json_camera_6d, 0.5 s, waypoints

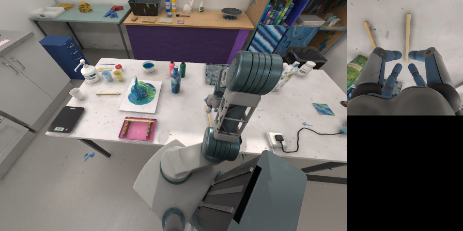R 260 -51 831, 9 38 92, -73 -61 32, 32, tips 0 -25 157, 25 0 157, 0 25 157, -25 0 157. Base. Head -50 56. Camera 776, 0 -56 -83
{"arm": {"position": [0.260, -0.051, 0.831], "rotation": [-0.678, 0.702, -0.220, -0.730, -0.605, 0.317], "gripper": 0.032, "thumb": [0.000, -0.025, 0.157], "index": [0.025, 0.000, 0.157], "middle": [0.000, 0.025, 0.157], "ring": [-0.025, 0.000, 0.157]}, "base": [0.000, 0.000, 0.000], "head": [-0.871, 0.978]}

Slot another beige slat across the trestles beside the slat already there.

{"arm": {"position": [0.257, -0.005, 0.916], "rotation": [-0.692, 0.649, -0.316, -0.708, -0.525, 0.472], "gripper": 0.043, "thumb": [0.000, -0.031, 0.157], "index": [0.031, 0.000, 0.157], "middle": [0.000, 0.031, 0.157], "ring": [-0.032, 0.000, 0.157]}, "base": [0.000, 0.000, 0.000], "head": [-0.871, 0.978]}
